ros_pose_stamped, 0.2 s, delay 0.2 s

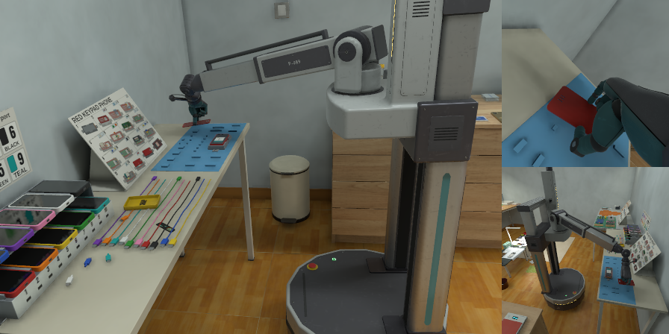R 690 -460 833, -2 1 -100, 5 -100 -1, 25, tips 16 16 107, 16 79 107, 7 33 70, -8 29 64, -17 31 56. Base. Camera 253 1339 1405, 10 -91 -40, -99 -8 -7
pose: {position: {x: 0.6905, y: -0.4598, z: 0.8329}, orientation: {x: -1.000, y: -0.025, z: 0.010, w: 0.004}}
gripper: {position: 0.0250}
thumb: {thumb_x: 0.0161, thumb_y: 0.0160, thumb_z: 0.1073}
index: {index_x: 0.0160, index_y: 0.0795, index_z: 0.1073}
middle: {middle_x: 0.0065, middle_y: 0.0326, middle_z: 0.0698}
ring: {ring_x: -0.0080, ring_y: 0.0285, ring_z: 0.0641}
little: {little_x: -0.0172, little_y: 0.0310, little_z: 0.0564}
base: {forward: 0.0000, left: 0.0000, turn_left: 0.000}

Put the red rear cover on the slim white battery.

pose: {position: {x: 0.6899, y: -0.4584, z: 0.8342}, orientation: {x: -1.000, y: -0.025, z: 0.010, w: 0.004}}
gripper: {position: 0.0094}
thumb: {thumb_x: 0.0161, thumb_y: 0.0209, thumb_z: 0.1062}
index: {index_x: 0.0167, index_y: 0.0741, index_z: 0.1065}
middle: {middle_x: 0.0065, middle_y: 0.0327, middle_z: 0.0697}
ring: {ring_x: -0.0081, ring_y: 0.0286, ring_z: 0.0626}
little: {little_x: -0.0166, little_y: 0.0307, little_z: 0.0578}
base: {forward: -0.0464, left: 0.0423, turn_left: 0.000}
